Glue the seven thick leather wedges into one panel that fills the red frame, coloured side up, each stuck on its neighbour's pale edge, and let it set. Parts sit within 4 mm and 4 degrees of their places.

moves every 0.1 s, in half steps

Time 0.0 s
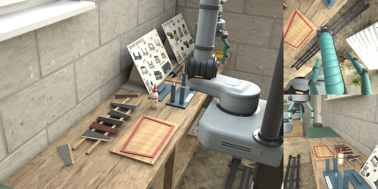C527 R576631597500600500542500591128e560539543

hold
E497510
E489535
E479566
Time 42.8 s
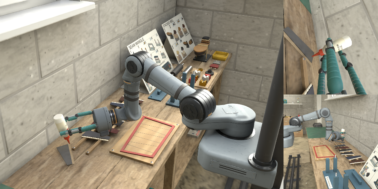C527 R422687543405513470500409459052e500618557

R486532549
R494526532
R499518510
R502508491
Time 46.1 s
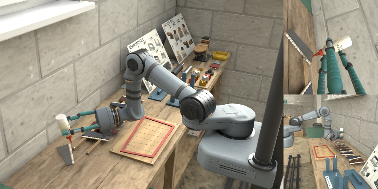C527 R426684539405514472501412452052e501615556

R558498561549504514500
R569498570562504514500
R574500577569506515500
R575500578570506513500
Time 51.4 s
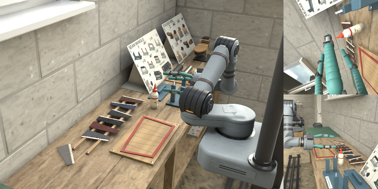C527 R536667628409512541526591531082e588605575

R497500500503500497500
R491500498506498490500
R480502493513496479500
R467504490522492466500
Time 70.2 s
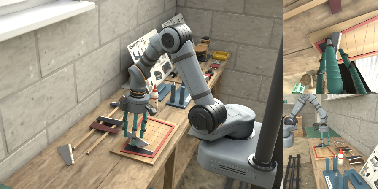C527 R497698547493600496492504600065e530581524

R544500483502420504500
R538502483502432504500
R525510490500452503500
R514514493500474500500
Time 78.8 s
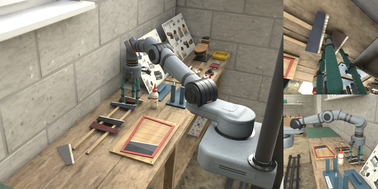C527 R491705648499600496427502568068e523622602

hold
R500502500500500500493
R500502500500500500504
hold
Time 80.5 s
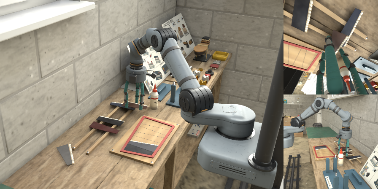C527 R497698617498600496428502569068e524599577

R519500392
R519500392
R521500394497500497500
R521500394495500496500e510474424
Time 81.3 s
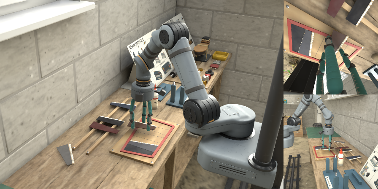C527 R505698570500600494428504570068e530583542

R520500404
R515502418
R510508443
R506514466
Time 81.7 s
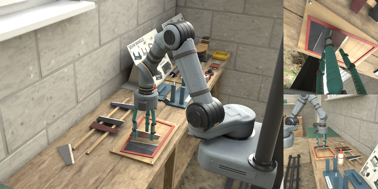C527 R508699554500600494429505570068e533580530

R502514486
R500510497498500499500
R500506500
hold
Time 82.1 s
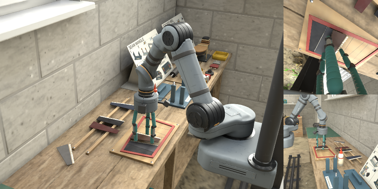C527 R508701553501600493429506570068e532581531

hold
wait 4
R503506500
R503512500
R502512501
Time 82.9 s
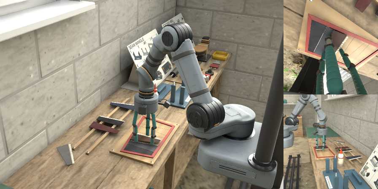C527 R509703553501600493429506570068e531582531

R500510500
R500506500
R500502500
R499500502
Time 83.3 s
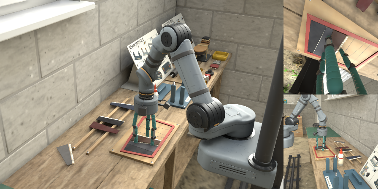C527 R509704553501600493429506570068e531582532

R497500500
R497502500500500503500
R499502502500500506500
hold
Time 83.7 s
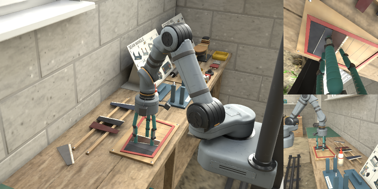C527 R508704553498600493429504570068e531582532

hold
hold
hold
R500500500499500502510
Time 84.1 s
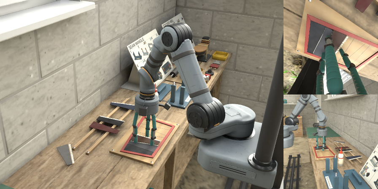C527 R508704553499600493429504570068e531582532

R500500500499500502506
hold
hold
hold
R500500503
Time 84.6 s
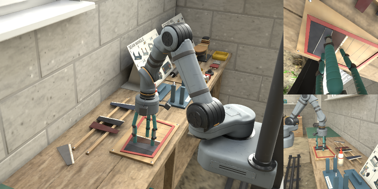C527 R508704553498600492429504570074e532582533

R500500506
R500500506
R502500504
R502490501
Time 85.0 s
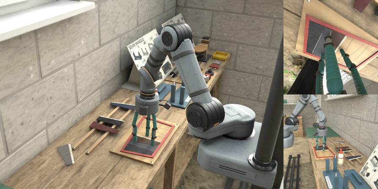C527 R508704554498600492429504570074e532582533

R502482501
R502486501
R500494500
hold
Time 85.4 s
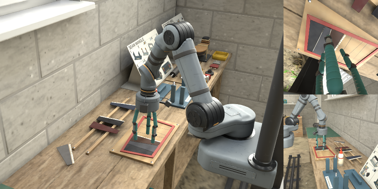C527 R509701555498600492429504570074e533581532

hold
R500500500
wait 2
R499486502
R495474506500500500504
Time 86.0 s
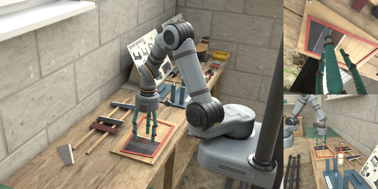C527 R508700555498600492429504570074e533580532

R481480518501502498500
R466494534501504498500
R447500549500506500500
R435502560502508501500
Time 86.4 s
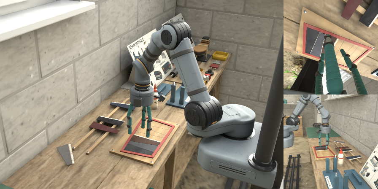C527 R501697562499600493431504572078e530582535

R428500567503510500500
R427500569503508500500
R426502570502508501500
R426502570503510503500e459546544
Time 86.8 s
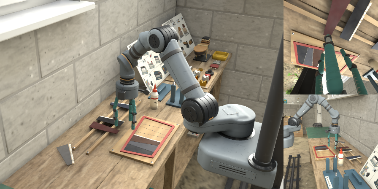C527 R485697577500600494436504577078e519589546

R428500567503510503500e461544545
R432500560503508503500e462540547
R447502552503506503500e470538538
R462504538502504501500e479530527
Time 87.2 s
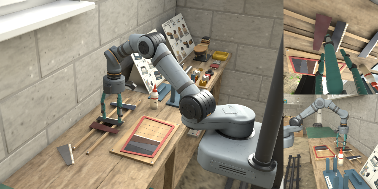C527 R471697590500600496441503581078e511599556

R479510519
R491516508
R497512503
R500506500
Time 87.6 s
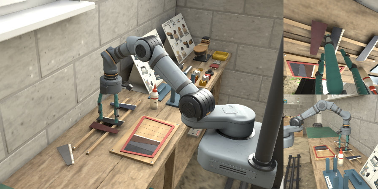C527 R468700593499600496442503581078e508602559

hold
hold
hold
R500510500502502501500
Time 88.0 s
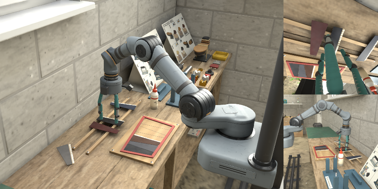C527 R468700593499600496442503581078e508602559

R500518500
R500522497
R500520497
R500512500
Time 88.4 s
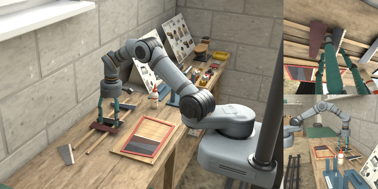C527 R468705592498600497442502582078e508604559

R502504501
hold
R500500500
hold
R500500500500500500487
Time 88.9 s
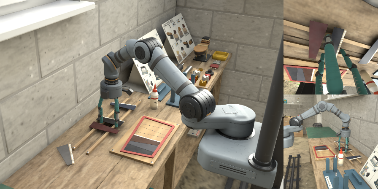C527 R468705592498600497442502582078e508604559

hold
hold
hold
hold
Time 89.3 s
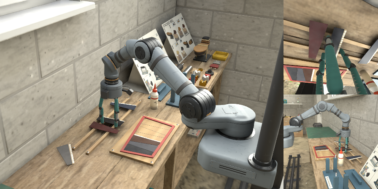C527 R468705592498600497442502582070e508604559

R500500500500500500493
hold
hold
R500488500
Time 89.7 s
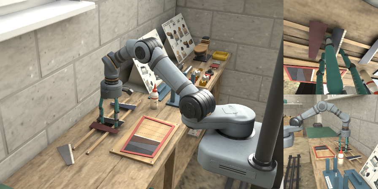C527 R468705592498600497442502582070e508604559

R501474498
R508466494
R519466487
R539478473
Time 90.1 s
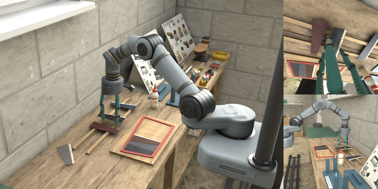C527 R470699591498600497442501582070e511599556

R559492459497500500500
R573500449
R583500445497500500500
R585500442497500500500
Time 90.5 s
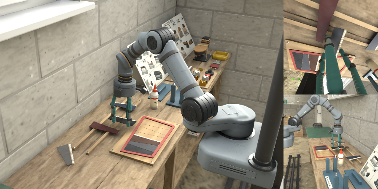C527 R485698581496600496442501582070e520590548

R585498441
R584500443498500499500e551468454
R581500443497500500500e552476452
R574500448e545478460
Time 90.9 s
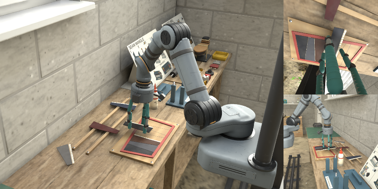C527 R504698568494600495443500582070e533582538

R564502457498500499500e535478472
R542510473
R523514486
R511514494
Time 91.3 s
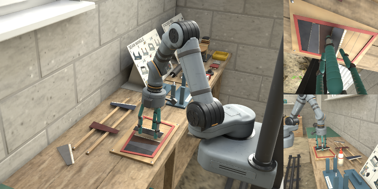C527 R514699561494600495443501582070e538580534

R503510497
R500506500
hold
hold
